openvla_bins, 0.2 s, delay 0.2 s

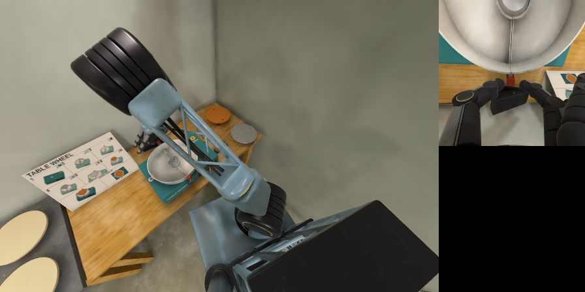R -387 -39 913, -9 63 77, -72 49 -49, 31, tips 0 -28 176, 30 125 157, 0 26 178, -30 121 160. Camera 1627, 0 -59 -81

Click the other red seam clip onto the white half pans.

129 132 133 128 128 128 52 128 128 128 128 128 128 128 128 128 128 127 129
